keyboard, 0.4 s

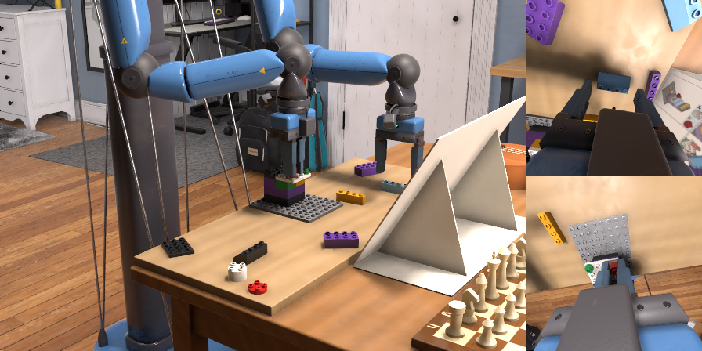R 56 449 1424, 0 100 0, -63 -1 -78, 14. L 297 491 1535, 0 100 -1, 81 0 -59, 75. Base. Camera 561, 0 31 95, 100 1 0

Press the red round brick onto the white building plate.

R> f5 x14
